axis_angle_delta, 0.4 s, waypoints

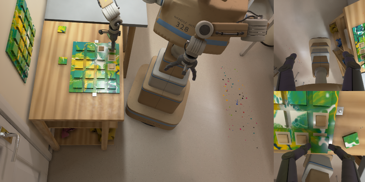R 150 -424 57, 0 0 -100, -94 -35 0, 45, tips 0 -30 146, 0 31 146. L 347 -3 295, 0 0 -100, 0 -100 0, 126, tips 0 75 146, 0 -74 147. Base. Camera 1048 -154 1328, -45 -2 -89, -31 94 14

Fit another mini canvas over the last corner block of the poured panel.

right position: 0.0 -0.1 -1.8; rotation: 0.11 0.99 0.04 0.1; gripper: 3.0; thumb: 0.0 1.2 -0.3; index: 0.0 -1.6 -0.4
left position: -0.1 0.0 0.0
